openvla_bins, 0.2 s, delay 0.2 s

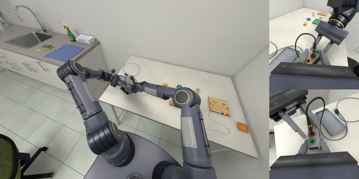R -57 -8 864, -51 6 86, 70 -55 45, 40. L -86 -44 845, 86 36 36, -6 78 -62, 40. Camera 735, 0 -62 -78

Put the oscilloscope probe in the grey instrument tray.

128 128 128 128 128 128 69 128 128 128 128 128 128 0
